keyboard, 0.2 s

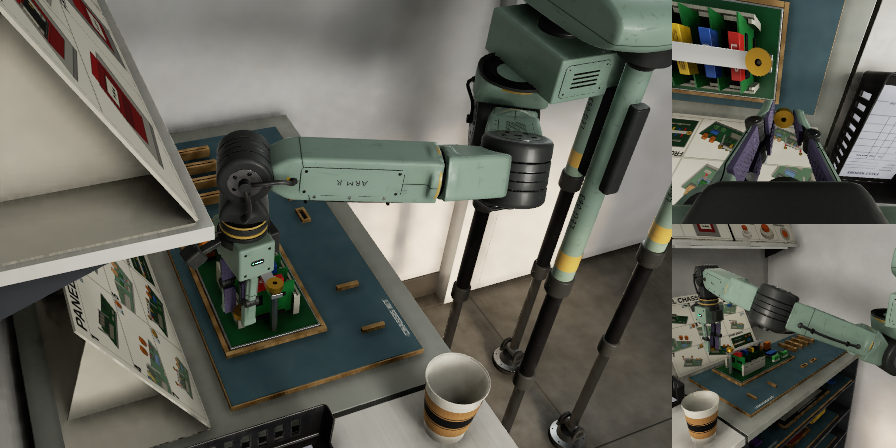R -70 802 759, -1 100 0, 51 0 -86, 23. Base. Camera 932, 5 64 76, 100 -8 0

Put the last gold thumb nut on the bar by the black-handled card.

> a2 r13 w21 q15 x23
